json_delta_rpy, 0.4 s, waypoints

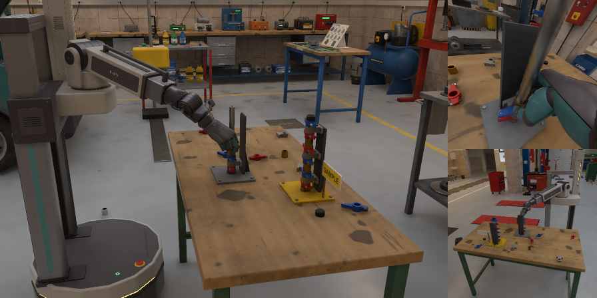R 558 -404 105, 33 25 -91, 62 -79 1, 19, tips 16 31 121, 24 65 122, 6 64 122, -8 29 64, -17 31 56. Base. Camera 199 -1811 637, 22 91 -34, 97 -23 0

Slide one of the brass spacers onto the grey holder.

{"arm": {"position": {"x": -0.3, "y": 0.6, "z": -1.8}, "rotation": {"roll": 0.1, "pitch": 0.1, "yaw": 0.0}, "grip": 0.05, "thumb": {"thumb_x": 0.1, "thumb_y": 5.1, "thumb_z": -1.0}, "index": {"index_x": -1.0, "index_y": -3.0, "index_z": 0.0}, "middle": {"middle_x": 0.0, "middle_y": -2.0, "middle_z": 0.0}, "ring": {"ring_x": -0.3, "ring_y": -0.2, "ring_z": -0.7}, "little": {"little_x": 0.4, "little_y": 0.0, "little_z": 0.7}}, "base": {"forward": -0.1, "left": 0.2, "turn_left": 0.0}}
